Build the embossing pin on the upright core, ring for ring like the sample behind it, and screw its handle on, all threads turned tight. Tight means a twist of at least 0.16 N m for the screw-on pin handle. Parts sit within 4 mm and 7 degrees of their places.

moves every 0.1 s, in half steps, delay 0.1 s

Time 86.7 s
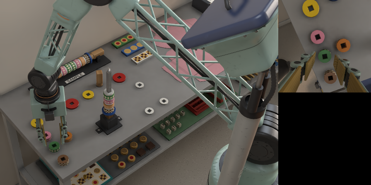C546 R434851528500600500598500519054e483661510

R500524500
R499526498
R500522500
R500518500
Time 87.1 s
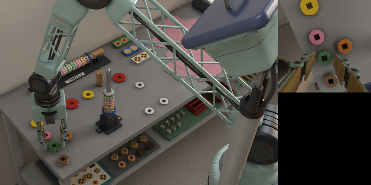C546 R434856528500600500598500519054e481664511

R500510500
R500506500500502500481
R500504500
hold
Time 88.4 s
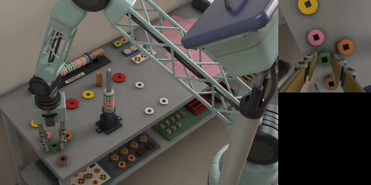C546 R434859528500600500598500518041e479666512

R501444502500498500500
R504424502
R509406504499496498500
R516400507499496498500
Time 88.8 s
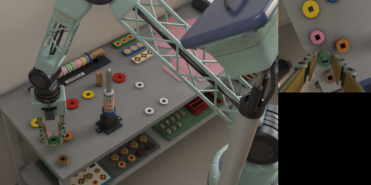C546 R434847528499600500598501519041e486658510

R523398512499496498500
R528398516499494498500
R533402520501494497500
R538404522500494496500
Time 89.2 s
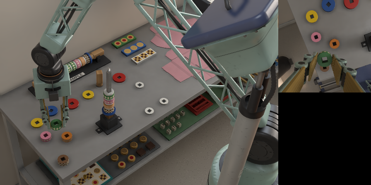C546 R439825531498600500597502523041e501642507

R543406526500494496500
R547410528500494496500
R552412530499494498500
R556416532499494498500
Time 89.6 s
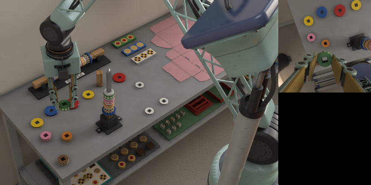C546 R448804536499600500596501527041e518629505

R561418536501494497500
R562424538500494496500
R568430541500494496500
R571438546500494496500
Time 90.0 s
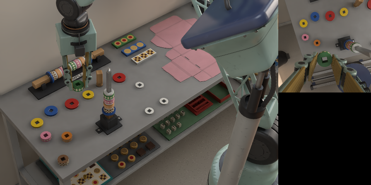C546 R461786544498600500595502532041e536618504

R575452549
R576466551501496495500
R567488544502496496500
R553504536
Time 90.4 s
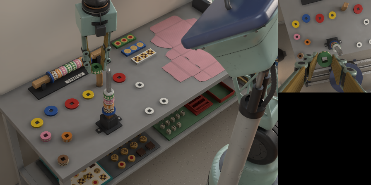C546 R477775554498600499594502535041e551612504

R536512525
R521512516
R508510507501498497500
hold
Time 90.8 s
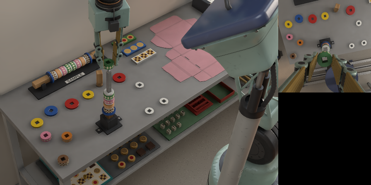C546 R485776560499600499593501536041e554611506

R500500500
R500498500502500499500
R500500500
hold
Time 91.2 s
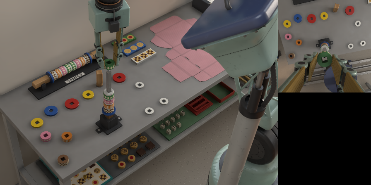C546 R486777560500600500593500537041e554612506

hold
hold
R500510500
R500520500
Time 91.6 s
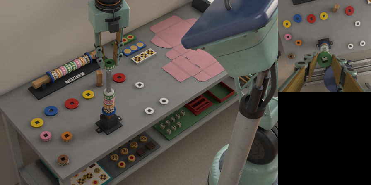C546 R486777560500600500593500537041e554612506

R500526500
R500526500
R498530501
R500536500
